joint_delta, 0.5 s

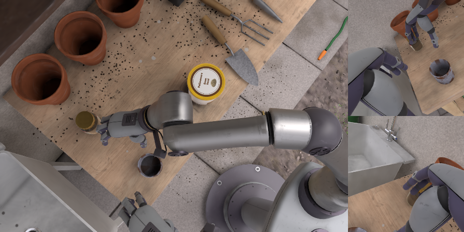R joints -23 42 71 -14 32 13, 666 -19 134, 1 25 -97, 95 29 9, 90, tips 17 -3 137, 27 104 138, 5 104 138, -17 105 134. L joints -31 13 105 -40 41 37, 502 115 213, 0 0 -100, -97 23 0, 106, tips 17 12 136, 28 -115 137, 5 -116 138, -18 -116 134. Camera 499 6 975, 8 -18 -98, -91 -42 0

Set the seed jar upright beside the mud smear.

R519572446168433892499t500501500i500499500m500500500r500500500 L500500500501500500500
